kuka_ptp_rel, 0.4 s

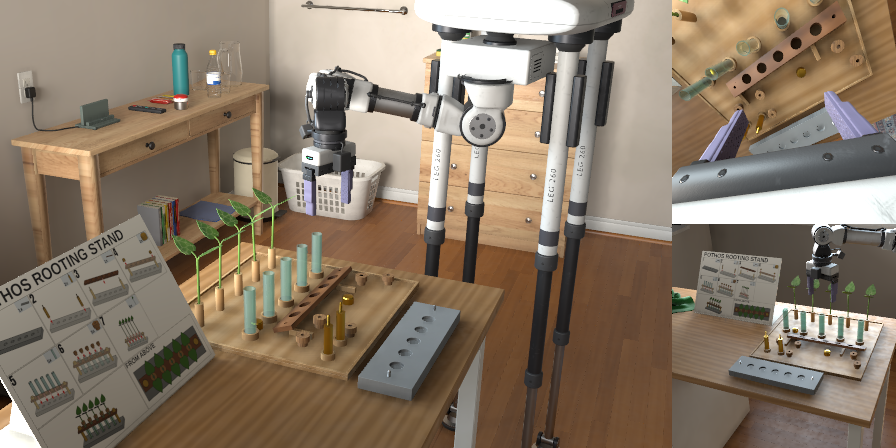R joints 67 99 -79 102 102 -99 -43, 715 -130 240, 0 1 -100, -98 18 1, 93. Torso joints 658. Base. Camera 2021 689 775, -80 -49 -35, -53 85 2

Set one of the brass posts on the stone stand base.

PTP_REL {A1 -14.72, A2 -4.62, A3 -5.78, A4 -11.82, A5 -6.46, A6 3.81, A7 -28.07}
GRIP(38.5)
SET_torso({t1 -0.9})
